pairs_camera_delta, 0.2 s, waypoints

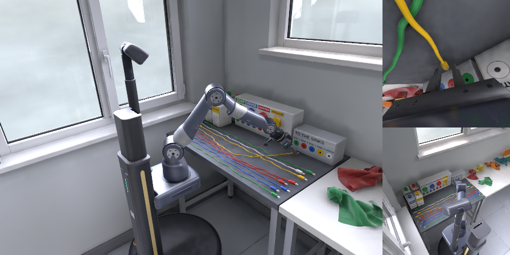R 565 127 1503, 71 61 35, -8 -42 90, 28. Base. Camera 812, -6 -90 -42

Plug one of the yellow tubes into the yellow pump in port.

position x=+3 y=+8 z=+3 rotation rx=+0.0 ry=+0.0 rz=-0.1 | base forward=+0 left=+0 turn_left=+0.0
